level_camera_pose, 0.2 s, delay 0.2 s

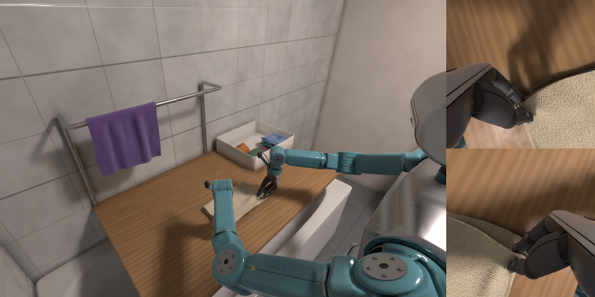R 170 726 784, -62 74 -25, 69 67 28, 0, tips 14 36 125, 22 49 125, 5 49 126. L 3 725 634, 31 74 59, 35 -67 65, 0, tips 14 -38 125, 21 -51 126, 4 -49 126. Base. Camera 762, -1 51 86, 100 1 0
R542681446438574475569567528000t500500500i500500500m500500500 L501681409531574559535433565000t500500500i500500500m500500500 B500500500

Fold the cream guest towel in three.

R543681446438574475569567528027t501489499i499520500m499519499 L501681408531574559535433565026t501512499i500484499m500481498
